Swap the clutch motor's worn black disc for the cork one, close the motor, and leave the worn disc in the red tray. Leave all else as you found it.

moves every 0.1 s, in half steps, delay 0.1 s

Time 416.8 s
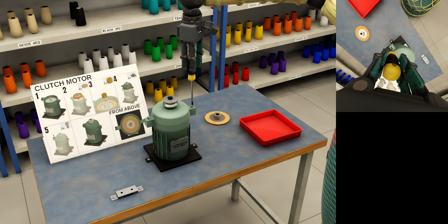C531 R517634548499600501446500416031e631586582

R499500497
R501490498498506499500
R498488499498542499500
R498492499500582500500e498484495
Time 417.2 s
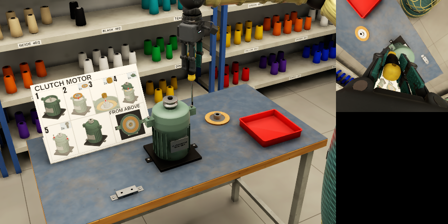C531 R517632548500600500436500423031e631584581

R499498497500600500500e498484495
R499500497500602500500
R499498497500602500500
R499498497500602500500
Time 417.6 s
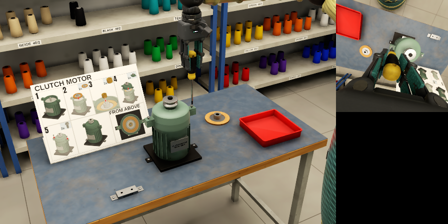C531 R517632547500600499401500489031e632580580

R501498498500604500500
R501498498500604500500e503478493
R500500500500590500500
R498504499500552500500
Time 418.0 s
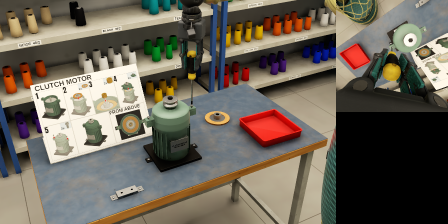C531 R517632547500600499415500553031e632575578

R500508500
hold
R500500500
hold
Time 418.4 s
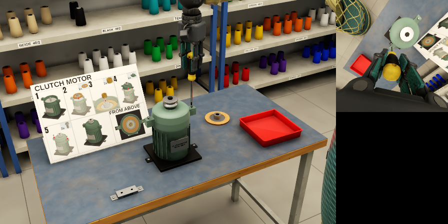C531 R517633547500600499424500565031e632575578

hold
hold
R502500501
hold
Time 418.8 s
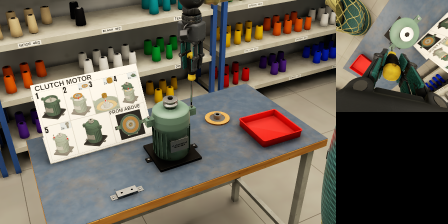C531 R517633547500600499424500564031e632575578

R502506501
R500510500500494500500
R500510500501458498500
R497510501501418498500
